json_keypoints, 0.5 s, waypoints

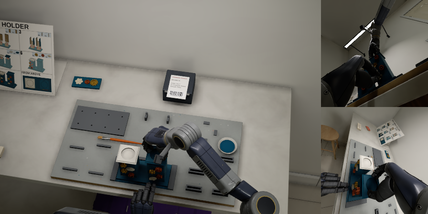R 509 -52 186, 0 0 -100, 50 87 0, 41, tips 15 19 124, 24 75 125, 7 75 125, -10 40 66, -21 39 59. L 445 -42 54, 100 -1 1, 1 -1 -100, 0, tips 14 -42 123, 24 -50 125, 6 -51 125, -10 -41 60, -21 -40 55. Base. Camera -311 -239 1621, 57 12 -81, 18 -98 -2
{"right": {"points": [508.3, -51.9, 305.7, 493.3, -78.3, 185.6, 524.0, -25.1, 185.8], "thumb": [14.6, 18.7, 124.3], "index": [23.8, 75.1, 125.4], "middle": [6.7, 75.0, 125.2], "ring": [-9.7, 40.2, 66.0], "little": [-21.2, 39.0, 59.3]}, "left": {"points": [324.9, -41.6, 53.1, 445.0, -42.6, 44.4, 444.8, -42.4, 64.4], "thumb": [14.4, -42.1, 123.1], "index": [23.7, -49.9, 125.2], "middle": [5.9, -51.3, 124.7], "ring": [-10.1, -41.1, 60.2], "little": [-21.3, -39.9, 54.9]}, "base": [0.0, 0.0, 0.000]}

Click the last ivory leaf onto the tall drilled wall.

{"right": {"points": [507.7, -52.5, 296.5, 490.7, -81.3, 176.5, 524.1, -23.9, 176.4], "thumb": [18.6, 14.8, 125.3], "index": [23.8, 74.9, 124.9], "middle": [5.9, 75.5, 125.2], "little": [-21.0, 39.1, 59.3]}, "left": {"points": [319.0, -41.6, 53.6, 439.1, -42.4, 44.8, 438.9, -42.1, 64.8], "thumb": [15.4, -43.6, 122.7], "index": [22.9, -47.0, 124.1], "middle": [6.0, -49.8, 124.2], "ring": [-10.2, -41.9, 59.8], "little": [-21.0, -40.4, 53.6]}, "base": [0.2, -0.3, 0.000]}
